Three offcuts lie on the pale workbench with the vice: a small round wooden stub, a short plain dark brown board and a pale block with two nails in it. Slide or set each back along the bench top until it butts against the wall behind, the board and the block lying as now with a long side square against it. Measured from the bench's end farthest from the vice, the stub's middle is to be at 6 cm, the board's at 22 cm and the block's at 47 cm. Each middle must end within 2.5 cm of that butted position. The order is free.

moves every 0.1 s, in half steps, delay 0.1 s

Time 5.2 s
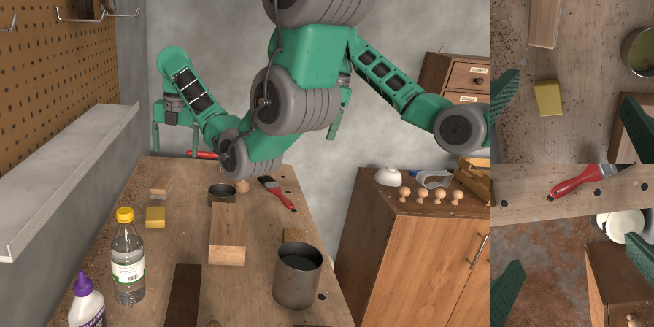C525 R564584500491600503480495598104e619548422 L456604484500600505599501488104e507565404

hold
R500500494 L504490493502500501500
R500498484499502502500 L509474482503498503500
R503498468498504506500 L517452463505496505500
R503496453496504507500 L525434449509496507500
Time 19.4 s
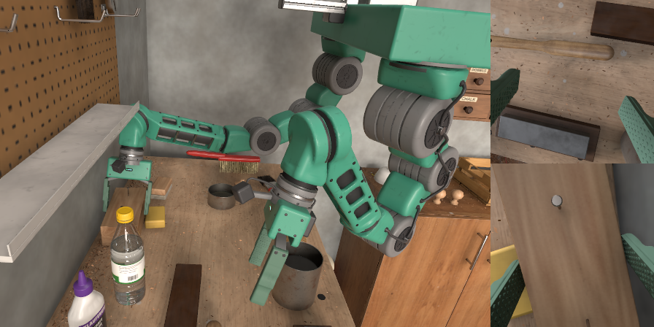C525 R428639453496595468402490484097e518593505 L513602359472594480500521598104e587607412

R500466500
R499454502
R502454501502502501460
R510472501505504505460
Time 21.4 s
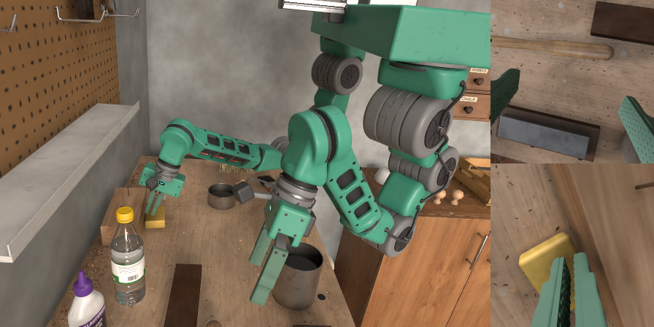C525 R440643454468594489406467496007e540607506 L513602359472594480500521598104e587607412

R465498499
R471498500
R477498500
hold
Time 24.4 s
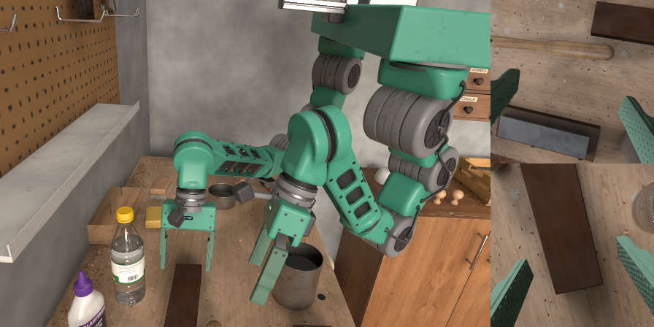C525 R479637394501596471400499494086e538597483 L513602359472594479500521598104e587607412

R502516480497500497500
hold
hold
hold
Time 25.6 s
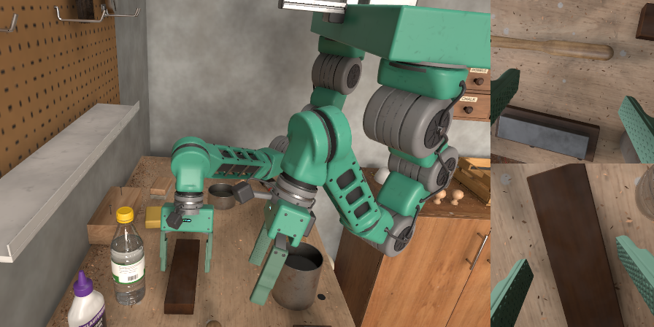C525 R478642401502595469400500494086e539601488 L513603359472594480500521598104e587607412

R501538475
R500524484
R502512494
hold
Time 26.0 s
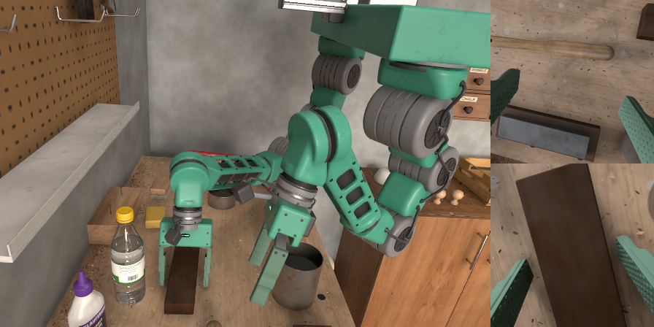C525 R478647398502595469400500494081e539601487 L513602359472594480500521598104e587607412

hold
R500498500500500500475
hold
hold
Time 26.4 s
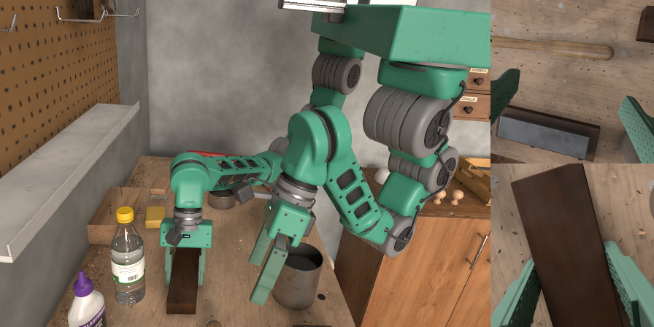C525 R478648398502595469400500494060e539601487 L513602359472594480500521598104e587607412

hold
hold
hold
R500490500
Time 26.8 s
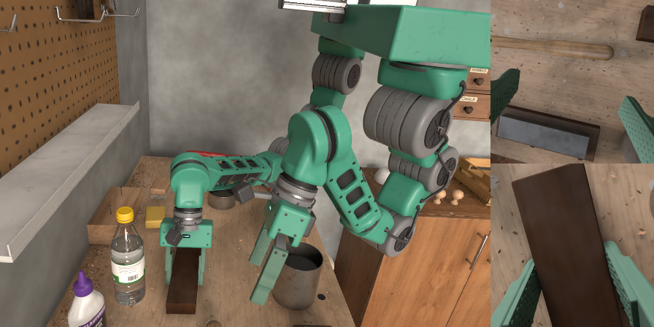C525 R478648398502595469400500494059e539601487 L513602359472594480500521598104e587607412

R500472500
R497448503
R492428512
R490432522
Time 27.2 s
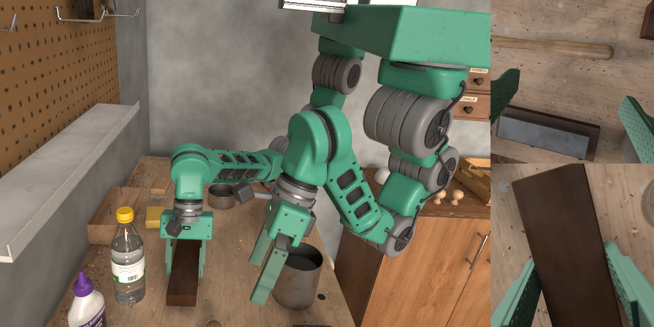C525 R478638399502595469400500494059e538599487 L513602359472594480500521598104e587607412

R489454530
R492478527
R496494515
hold
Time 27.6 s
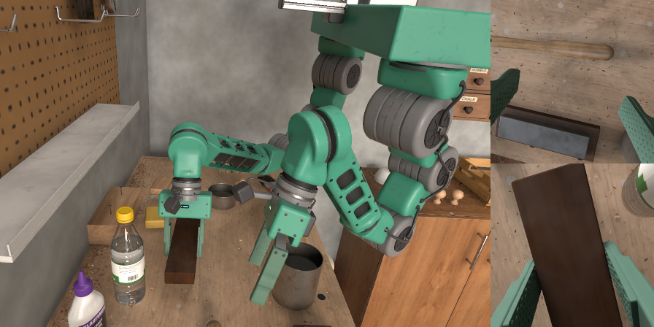C525 R476633404502595469400500494059e538599489 L513602359472594480500521598104e587607412

hold
hold
hold
R493496519
R484494541
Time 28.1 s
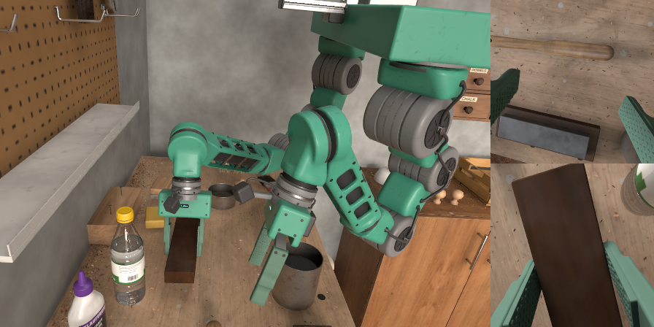C525 R476633404502595469400500494059e538599489 L513602359472594480500521598104e587607412

R474490572
R468490593
R463488604
R462488608
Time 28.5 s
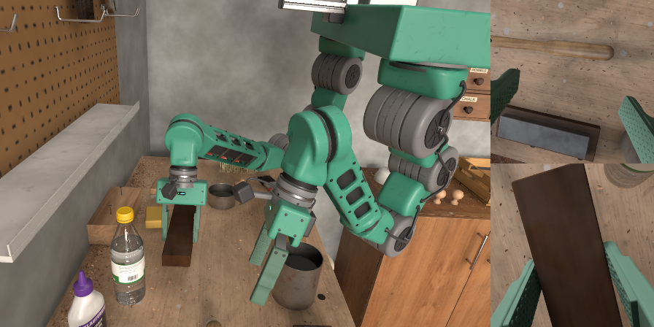C525 R471631419502595469400500494059e538602497 L513602359472594480500521598104e587607412

R461488610
R461488612
R461488612
R459486611
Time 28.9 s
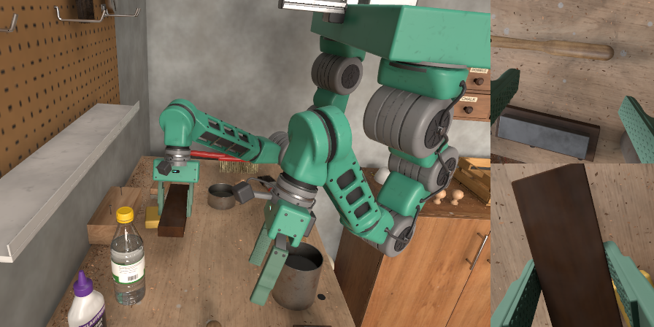C525 R463628442502595469400500494059e538602506 L513602359472594480500521598104e587607412

R459486609
R459488609
R461490610
R459488609
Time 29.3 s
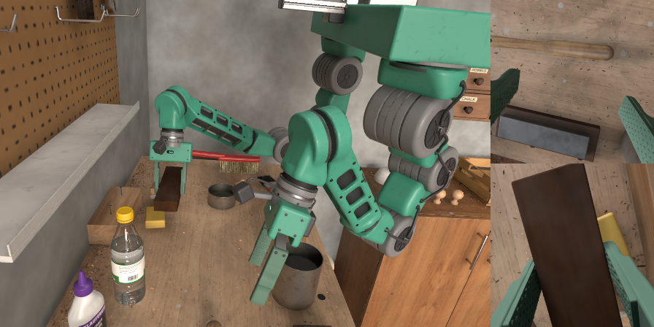C525 R455626464502595469400500494059e536601513 L513602359472594480500521598104e587607412

R457490609
R454492606
R450498604
R444500603
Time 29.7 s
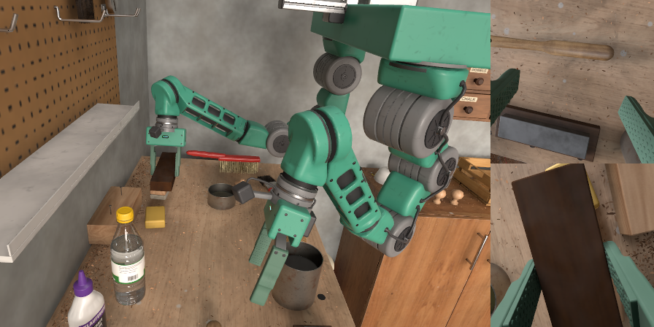C525 R446624486502595469400500494059e531597519 L513602359472594480500521598104e587607412

R437510599
R430518588502502501500
R425528577
R424536566
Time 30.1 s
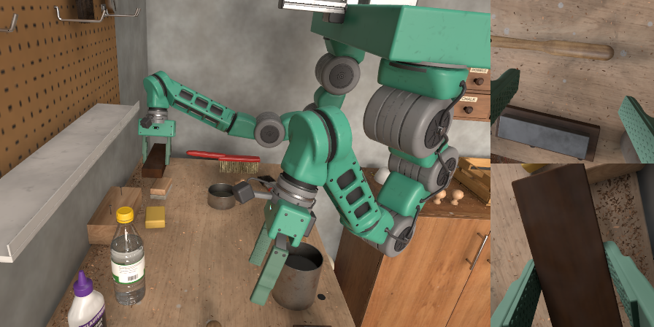C525 R433627506503595469400501494059e521591525 L513602359472594480500521598104e587607412

R440550550
R463558529
R487564511
R496564501
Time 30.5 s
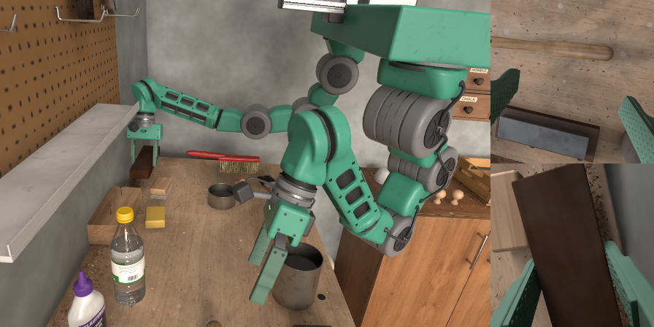C525 R423638515503595469400501494059e515590528 L513602359472594480500521598104e587607412

R499550498
R501534498500500500510
R501518498500500500507
hold
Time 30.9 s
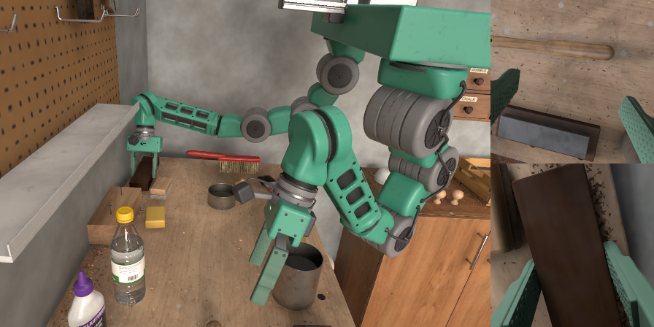C525 R423647515503595469400501495059e515592528 L513602359472594480500521598104e587607412

hold
hold
hold
R500498500
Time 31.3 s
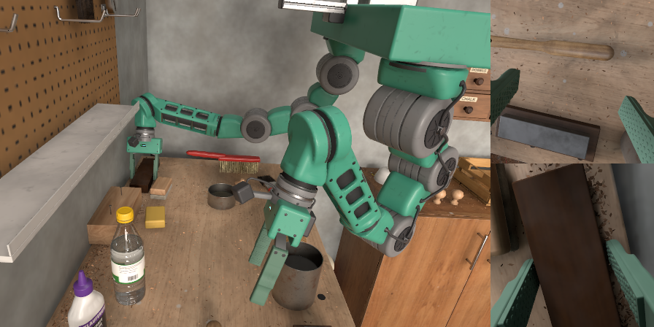C525 R422647515502595469400501495066e515592528 L513602359472594480500521598104e587607412

R500486500
R500470500
R500460500
R502460501499500502460
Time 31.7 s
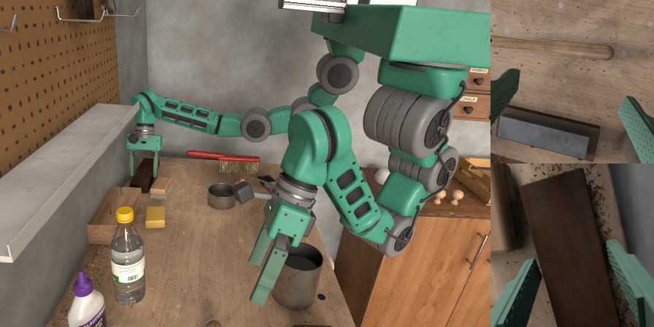C525 R423642515502595469400501495066e515591528 L513602359472594480500521598104e587607412

R512476501506502510460
R526500503510502517460
R541516503514504523500
R545516504517504528460
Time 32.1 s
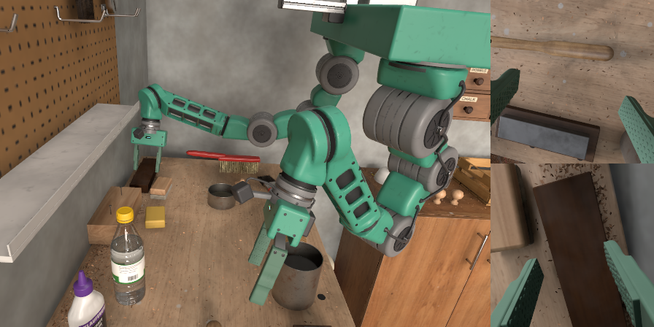C525 R426640515494596474400492496058e521595527 L513602359472594480500521598104e587607412

R545514504519504530460
R542516505517504530464
R534522505512504524500
R520528503508502517500
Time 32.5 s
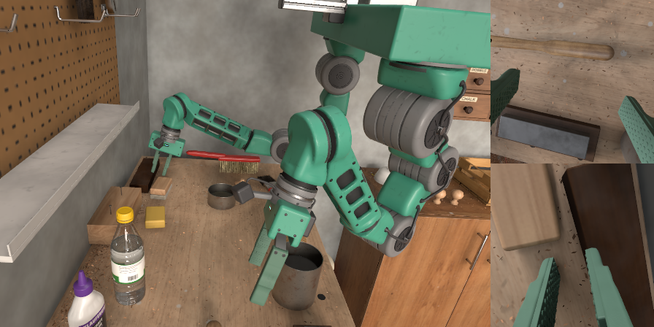C525 R436644516471595487405470497018e545609524 L513602359472594480500521598104e587607412

R502534501504502507500
R490534499
R476522497
R465508499
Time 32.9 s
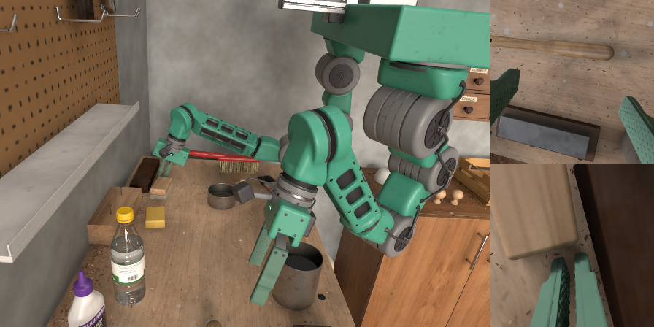C525 R434650516468594489405467497008e547611524 L513602359472594480500521598104e587607412

R461500498
R461500498
R463500498
R467500499
